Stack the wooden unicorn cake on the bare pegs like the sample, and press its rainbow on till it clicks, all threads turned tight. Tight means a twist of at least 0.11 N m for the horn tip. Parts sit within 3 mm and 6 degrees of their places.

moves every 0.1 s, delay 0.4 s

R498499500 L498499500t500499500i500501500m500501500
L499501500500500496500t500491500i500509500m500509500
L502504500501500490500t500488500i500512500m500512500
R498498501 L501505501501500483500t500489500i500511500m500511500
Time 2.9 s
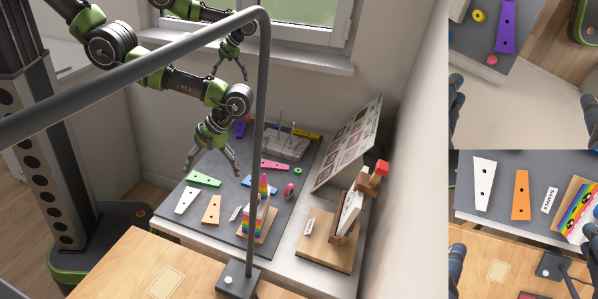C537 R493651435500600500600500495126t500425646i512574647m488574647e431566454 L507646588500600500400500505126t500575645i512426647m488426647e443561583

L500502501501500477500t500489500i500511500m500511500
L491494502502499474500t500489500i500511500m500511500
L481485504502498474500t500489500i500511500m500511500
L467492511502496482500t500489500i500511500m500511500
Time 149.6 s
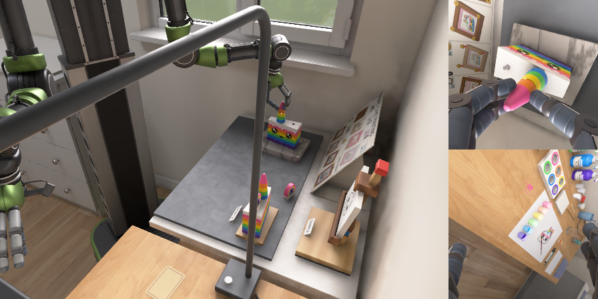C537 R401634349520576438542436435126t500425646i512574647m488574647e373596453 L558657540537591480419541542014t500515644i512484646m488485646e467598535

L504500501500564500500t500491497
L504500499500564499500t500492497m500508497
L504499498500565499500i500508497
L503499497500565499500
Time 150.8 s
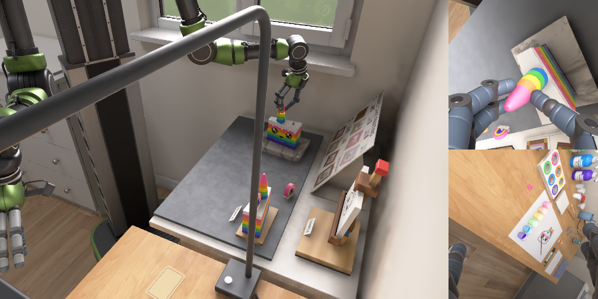C537 R401634349519576438542436435126t500425646i512574647m488574647e373596453 L561657540463591485585540535014t500515644i512484646m488485646e481595536

L499499501t500496499i500504499m500504499
Lt500501500i500500501m500500501
L499499501500497500500t500502500i500498500m500498500
L499500501500493500500t500503500i500497500m500497500
L498500502500479500500t500504500i500496499m500496499
L496500504500460500500t500505501i500495500m500495500
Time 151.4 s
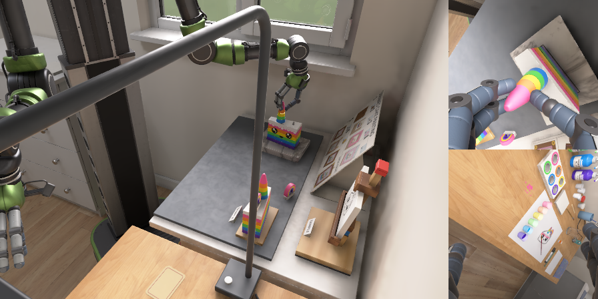C537 R401634349519576438542436435126t500425646i512574647m488574647e373596453 L561657540462591487586541530014t500515644i512483646m488484646e481595536

L495499505500444500500t500505501
L494499505500437500500i500498500
L494499503500435500500i500499500
L494500502500434500500t500502500
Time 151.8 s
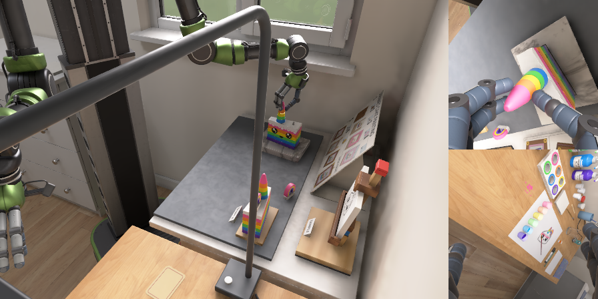C537 R401634349519576438542436435126t500425646i512574647m488574647e373596453 L561658540464591480580541544022t500519644i512480646m488481646e481595536

L494500501500434500500
L495499500500434500500t500501500
L495499499500434500500
L495499498500434500500
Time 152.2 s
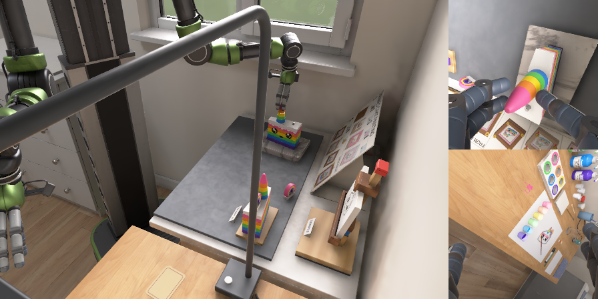C537 R401634349519576438542436436126t500425646i512574647m488574647e373596453 L560657541488591461526541587028t500523645i512477646m488478647e477596537

L495500497500434500500
L496500496499434500500
L497500496499434500500
L498500496499434501500
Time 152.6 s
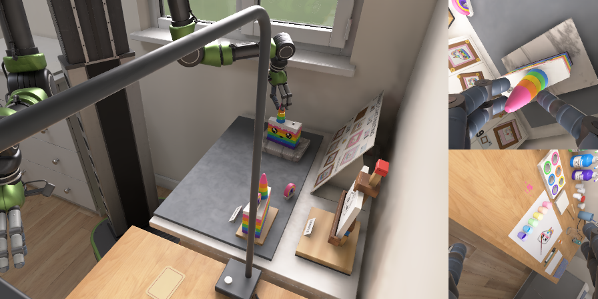C537 R401634349519576438542436435126t500425646i512574647m488574647e373596453 L559657540522591465453541578030t500524645i512477646m488478647e470597536

L499500496499434501500
L500499496499434500500
L501499496500433500500
L502499497500433500500
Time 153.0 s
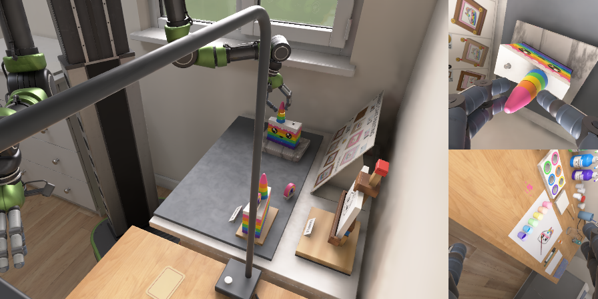C537 R401634349519576438542436435126t500425646i512574647m488574647e373596453 L558657539541591492411542518030t500524645i512477646m488478647e465598535

L503500497499433500500
L504499498499434500500
L504500499499434500500
L504499500499434500500
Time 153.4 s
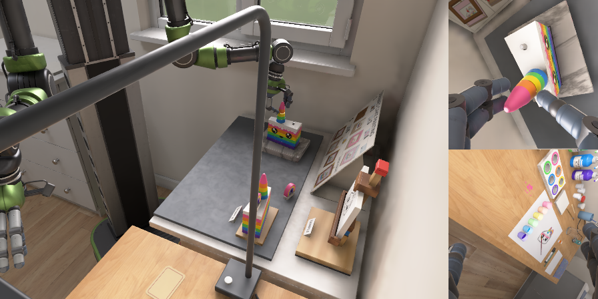C537 R401634349519576438542436435126t500425646i512574647m488574647e373596453 L559657538533591525427542446030t500524645i512477646m488478647e466598534

L503500501499434500500
L504499502499434499500
L504499503500434499500
L503499504500434499500
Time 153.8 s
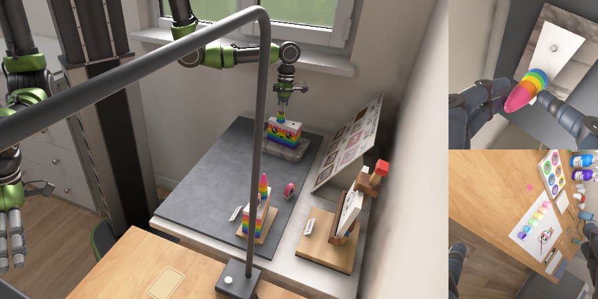C537 R401634349520576438542436435126t500425646i512574647m488574647e373596453 L560658538504591541491541409030t500524645i512477646m488478647e472597534

L502499504499439500500
L501499504499449500500
L500499503500465500500
L500499502500482499500
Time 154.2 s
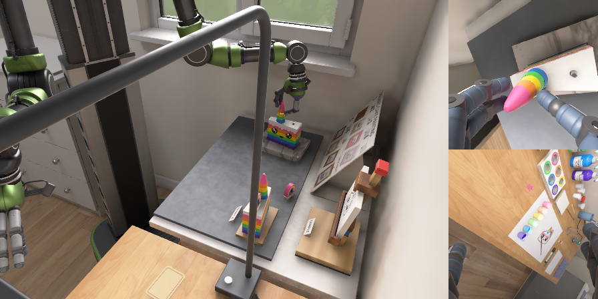C537 R401634349520576438542436435126t500425646i512574647m488574647e373596453 L561658538473591531561541432030t500524645i512477646m488478647e478596534

L499499500
hold
hold
hold
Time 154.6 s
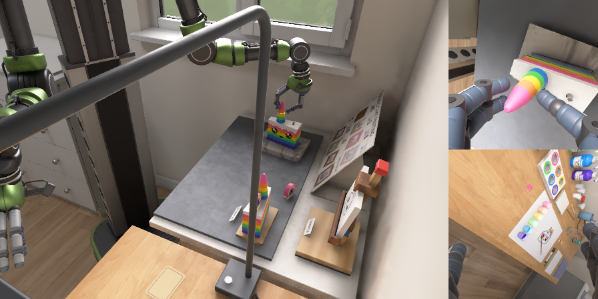C537 R401634349519576438542436436126t500425646i512574647m488574647e373596454 L561658539460591510588541477030t500524645i512477646m488478647e481595535

Lt500495500i500504500m500505500
hold
Li500504500m500505500
Lt500496500i500504500m500504500
Lt500497499i500502500m500503499
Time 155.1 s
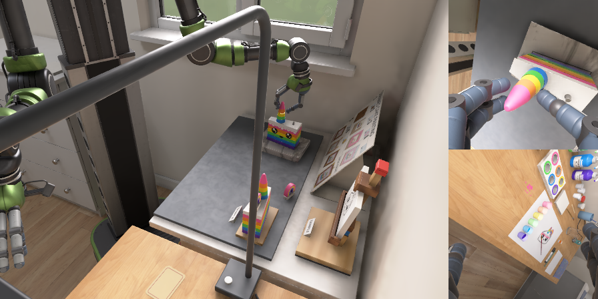C537 R401634349519576438542436435126t500425646i512574647m488574647e373596453 L561657539461592509589540479030t500524645i512477646m488478647e481595535

Lt500487495i500509497m500510496
Lt500481492i500514495m500515494
Lt500484493i500513495m500514495
L499499500500506500500i500513495
L499499499500518500500t500486494
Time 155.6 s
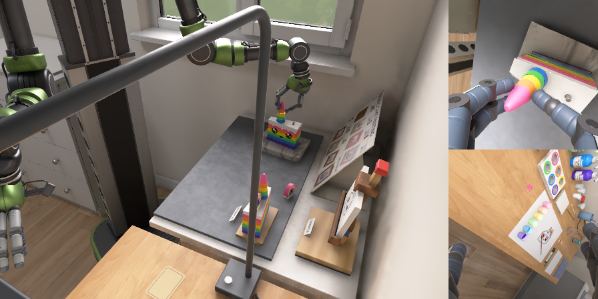C537 R401634349519576438542436435126t500425646i512574647m488574647e373596453 L561657539461592509589540479019t500518645i512482646m488483647e481596535

L498499498501534500500t500487495
L497499497501549500500
L496499497500559500500
L495499497500563500500t500486494i500513495m500513495
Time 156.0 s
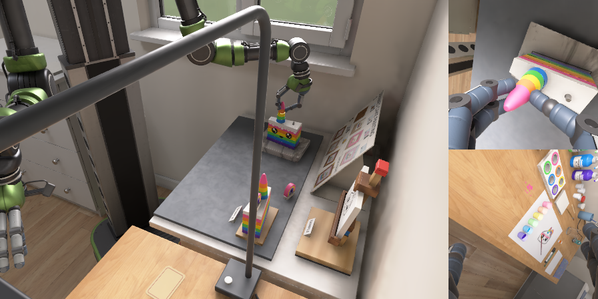C537 R401634349519576438542436435126t500425646i512574647m488574647e373596453 L561658539461592510589540477014t500515644i512483646m488485646e481596535

L494500498500564500500
L494500499500564500500
L494499500500565501500
L494500501500565501500
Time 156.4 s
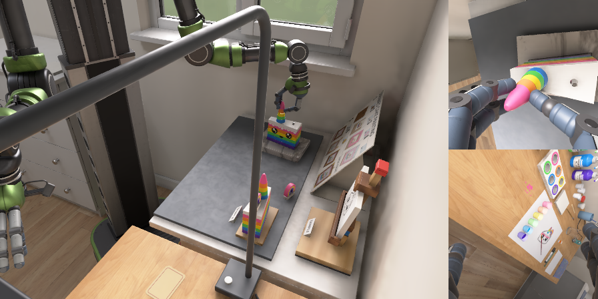C537 R401634349519576438542436435126t500425646i512574647m488574647e373596454 L561658538472591529565541435013t500515644i512484646m488485646e479596534

L494500502500565500500
L494500503500564500500
L495499504500564500500
L496499505501564500500t500487495m500512495
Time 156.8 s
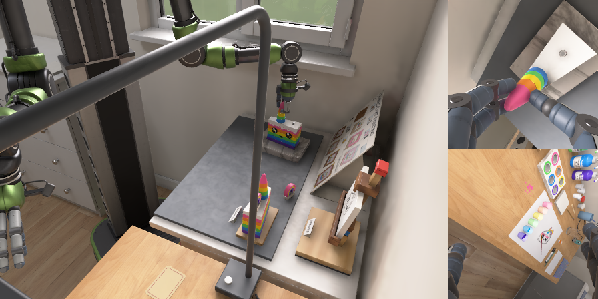C537 R401634349519576438542436435126t500425646i512574647m488574647e373596454 L560658538502591541498541409013t500515644i512484646m488486646e473597534

L497499505501564500500
L498499505501565500500
L499500505501565500500
L500500505501565500500
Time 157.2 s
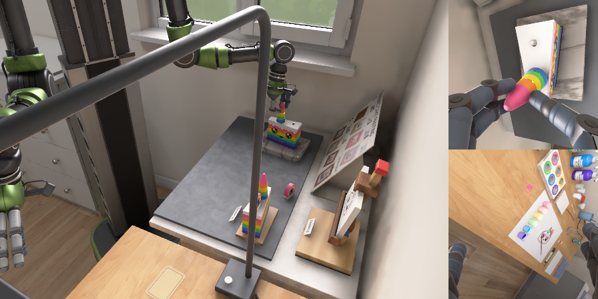C537 R401634349519576438542436435126t500425646i512574647m488574647e373596453 L559658538531591527432541439013t500514643i512484646m488486646e467598534

L501499505501565500500
L502500505500565500500
L502500504500564500500
L503499503501564500500
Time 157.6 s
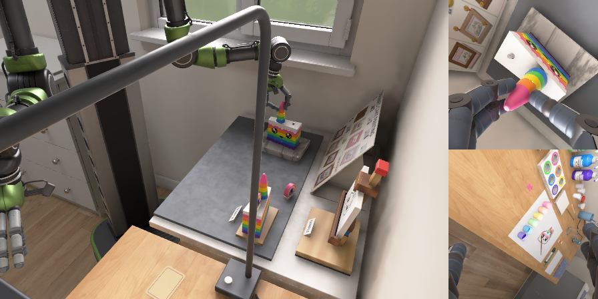C537 R401634349520576438542436435126t500425646i512574647m488574647e373596453 L558658540541591496409541507013t500515644i512484646m488486646e465598535

L503499502501565500500
L504499501501565499500
L504499500500565499500
L504499499500565499500
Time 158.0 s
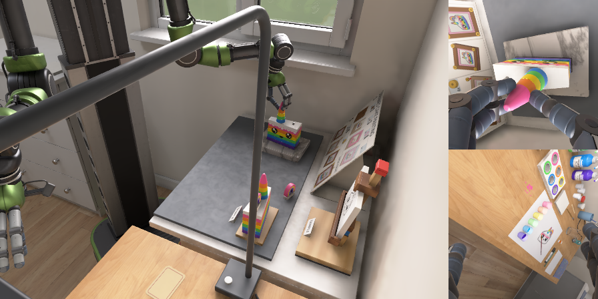C537 R401634349520576438542436435126t500425646i512574647m488574647e373596453 L559658541526591468443541571013t500515644i512484646m488486646e469598536

L503499498500565499500
L503500497500565499500t500488496
L502500497500559499500
L501499497500549500500
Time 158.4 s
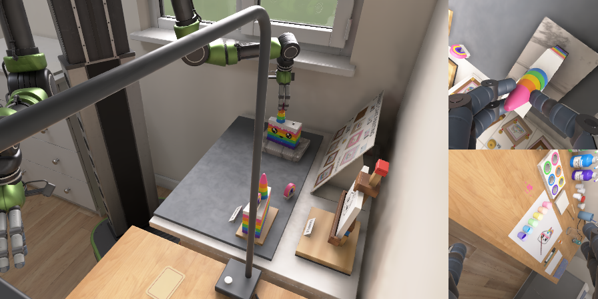C537 R401634349519576438542436435126t500425646i512574647m488574647e373596453 L560658541495591460512541591013t500514644i512484646m488485646e475597536

L500499498500534500500
L500500499499518500500t500490496i500512495m500511496
Lm500510496
Lt500491497i500511496
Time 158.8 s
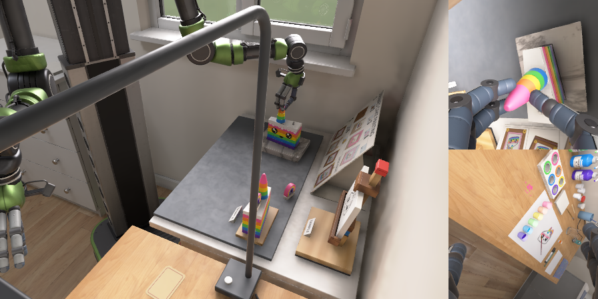C537 R401634349519576438542436435126t500425646i512574647m488574647e373596454 L561658540467591476573540555013t500514644i512484646m488485646e480596536

Lm500510497
Lt500492497
L499499501t500496498i500506498m500505498
Lt500500499i500501500m500500499
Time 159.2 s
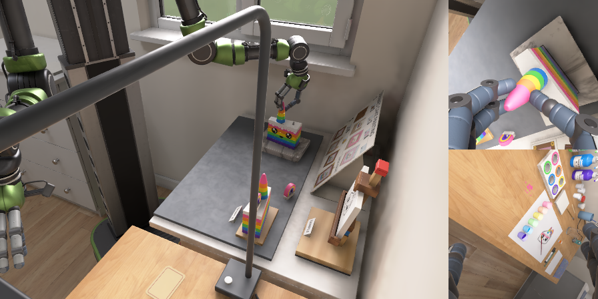C537 R401634349519576438542436435126t500425646i512574647m488574647e373596454 L561658540462591487586540530013t500515644i512484646m488485646e482595536

L499499501500498500500t500501500i500499500m500499500
L499500502500493500500t500502500i500497500m500497500
L498500502499479500500t500504501i500496500m500497500
L496500503499459500500t500504500m500497499
L495499504499444500500m500498499
L495499504500436500500
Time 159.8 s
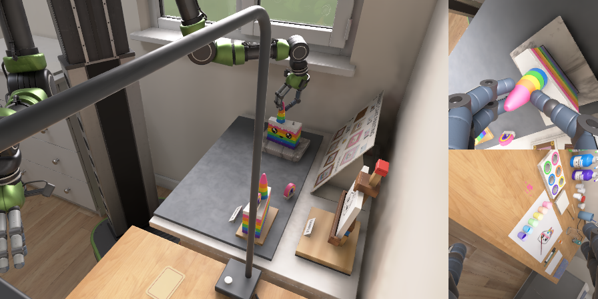C537 R401634349519576438542436435126t500425646i512574647m488574647e373596454 L561658540462591487586540531016t500516644i512482646m488483646e481595536

L494499503500434500500m500498500
L494500502500434500500t500502501i500499500m500498501
L494500501500434500500t500503501m500498501
L494499500500434500500i500499500
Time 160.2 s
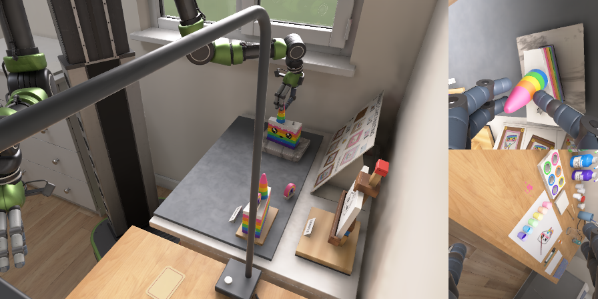C537 R401634349520576438542436436126t500425646i512574647m488574647e373596454 L561658541474591468559541569024t500520644i512479646m488480646e480596537

L494499499500434500500t500502501
L495499498500434500500
L495500497500434500500
L496500496499434501500
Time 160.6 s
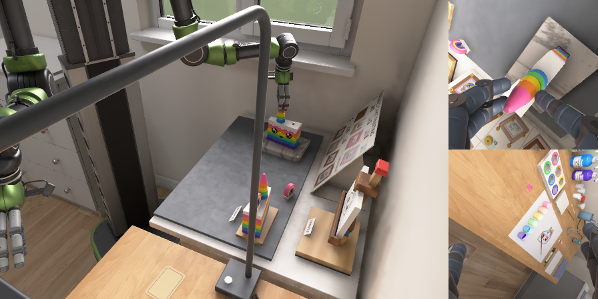C537 R401634349519576438542436435126t500425646i512574647m488574647e373596453 L559658541506591459488541590027t500522645i512478646m488478646e474597536

L497500496499434500500
L498499496499434500500
L499500496499434500500
L500499496499434501500
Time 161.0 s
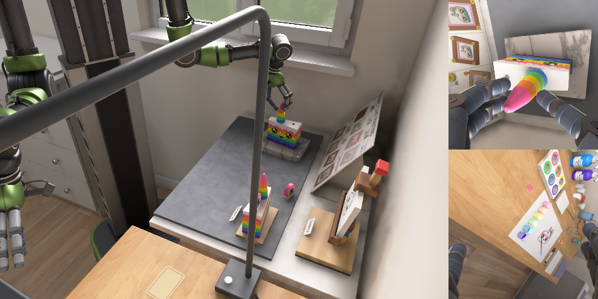C537 R401634349519576438542436435126t500425646i512574647m488574647e373596453 L558658540534591477425541552029t500524646i512478646m488478646e467598535

L501500496499434501500
L502500496499434500500
L503500497500434500500
L504499498499434500500
